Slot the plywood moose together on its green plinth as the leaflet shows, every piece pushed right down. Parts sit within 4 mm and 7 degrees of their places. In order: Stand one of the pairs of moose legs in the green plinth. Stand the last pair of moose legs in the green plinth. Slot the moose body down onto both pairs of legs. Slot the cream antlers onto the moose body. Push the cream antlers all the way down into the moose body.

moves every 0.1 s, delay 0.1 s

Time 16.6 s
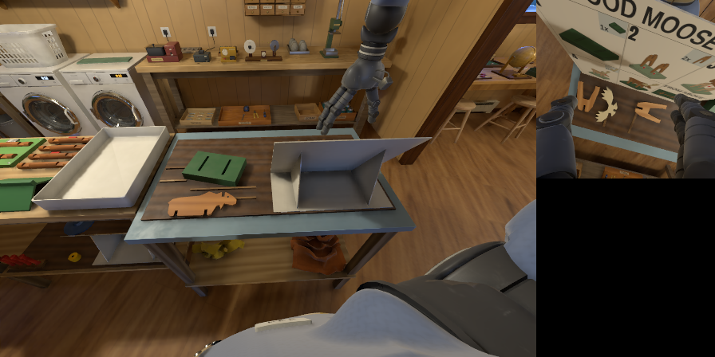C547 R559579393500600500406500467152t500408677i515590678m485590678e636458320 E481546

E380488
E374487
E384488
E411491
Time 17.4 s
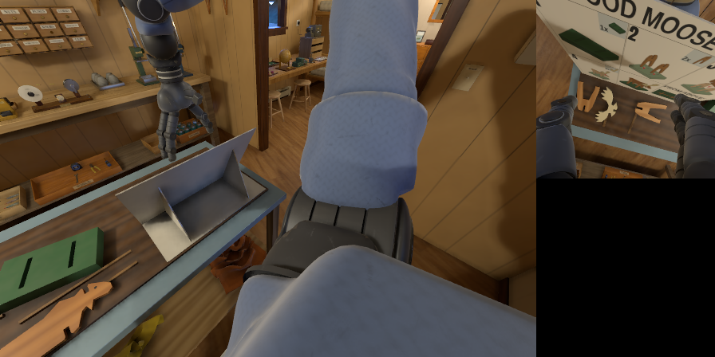C542 R436581389500600500452500412152t500408677i515590678m485590678e543460387 E438542

hold
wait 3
R500494499e500498502
R500487499e500491502
R501480498e501484502
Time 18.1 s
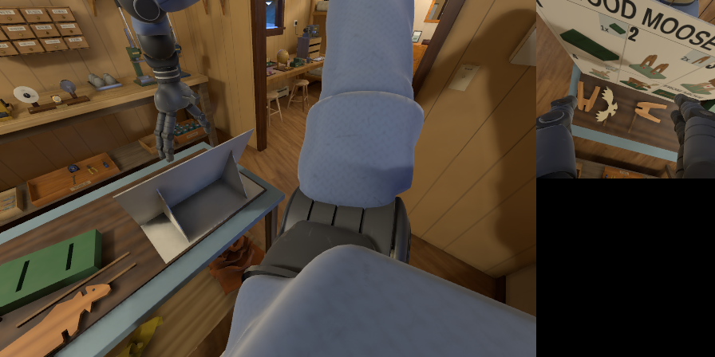C542 R435580389500600500453500412152t500408677i515590678m485590678e542459387 E438542

R501474498e501480501
R501471498e501479500
R500475498e501480501
R500478499e500482502
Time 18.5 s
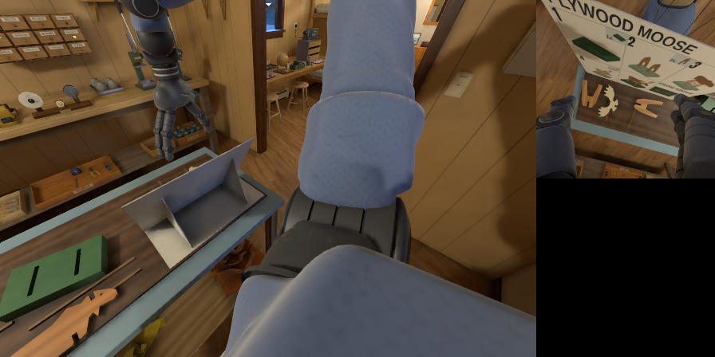C542 R435579389500600500453500412152t500408677i515590678m485590678e542459387 E438542

R500479499e500482502
R500478498e500482502
R501479498e500482503
R501477498e501481502
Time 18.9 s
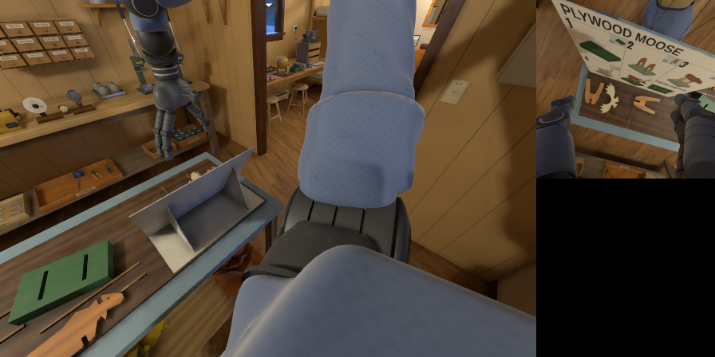C542 R435579389500600500453500412152t500408677i515590678m485590678e542460386 E438542

R501478498e500482502
R500480498e500483503
R500485499e498485505
R500492499e499492505
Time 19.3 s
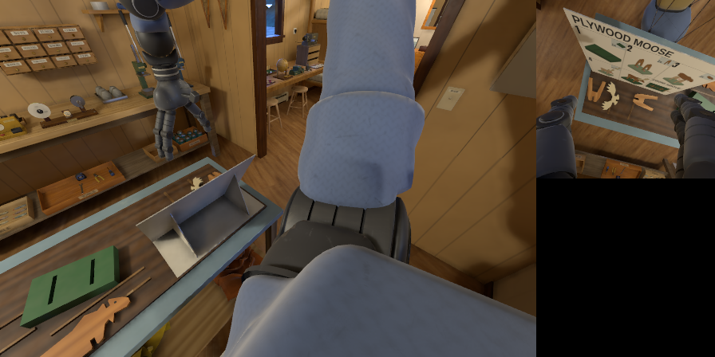C542 R435579389500600500453500412152t500408677i515590678m485590678e542460387 E438542

hold
R501499498
hold
hold
